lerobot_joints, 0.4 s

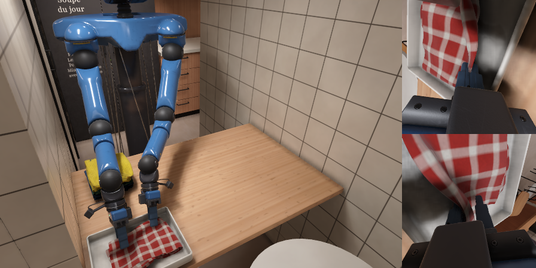R joints -2 43 49 -1 -59 -98, 792 -200 44, 54 0 -84, 83 18 53, 24. L joints -27 43 45 -12 -52 -51, 735 -81 32, 59 -12 -80, -80 -15 -58, 4. Torso joints 637. Base. Camera 1406 -163 829, -79 33 -52, 38 93 1
{"right_j1.pos": -1.6, "right_j2.pos": 42.7, "right_j3.pos": 48.9, "right_j4.pos": -1.3, "right_j5.pos": -58.9, "right_j6.pos": -98.1, "right_grip.pos": 26, "left_j1.pos": -27.4, "left_j2.pos": 42.6, "left_j3.pos": 45.1, "left_j4.pos": -12.4, "left_j5.pos": -52.3, "left_j6.pos": -51.5, "left_grip.pos": 5, "t1.pos": 636.8, "forward.pos": 0.0, "left.pos": 0.0, "turn_left.pos": 0.0}

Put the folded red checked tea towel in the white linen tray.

{"right_j1.pos": -1.5, "right_j2.pos": 45.7, "right_j3.pos": 42.9, "right_j4.pos": -1.4, "right_j5.pos": -54.7, "right_j6.pos": -98.2, "right_grip.pos": 26, "left_j1.pos": -27.4, "left_j2.pos": 42.9, "left_j3.pos": 44.6, "left_j4.pos": -12.3, "left_j5.pos": -52.2, "left_j6.pos": -51.5, "left_grip.pos": 0, "t1.pos": 636.8, "forward.pos": 0.0, "left.pos": -0.1, "turn_left.pos": 0.0}
